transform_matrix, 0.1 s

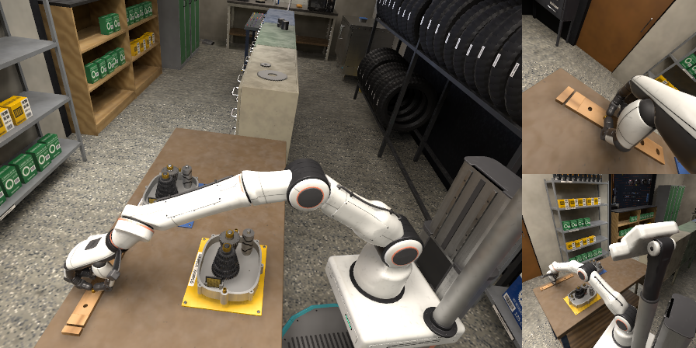R 898 -41 15, 4 -1 -100, 97 -23 4, 0, tips 24 53 154, 27 77 157, 9 62 99, -14 57 88, -30 56 80. Base. Camera 606 575 839, -18 -80 -57, -98 16 10
matrix: 0.228 0.973 0.040 0.898 0.974 -0.228 -0.009 -0.041 0.001 0.041 -0.999 0.015; gripper: 0.000; thumb: 0.024 0.053 0.154; index: 0.027 0.077 0.157; middle: 0.009 0.062 0.099; ring: -0.014 0.057 0.088; little: -0.030 0.056 0.080
base: 0.000 0.000 0.000

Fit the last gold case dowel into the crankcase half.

matrix: 0.228 0.973 0.040 0.898 0.974 -0.228 -0.009 -0.041 0.000 0.041 -0.999 0.015; thumb: 0.025 0.060 0.151; index: 0.027 0.071 0.154; middle: 0.009 0.062 0.095; ring: -0.014 0.058 0.084; little: -0.030 0.057 0.077
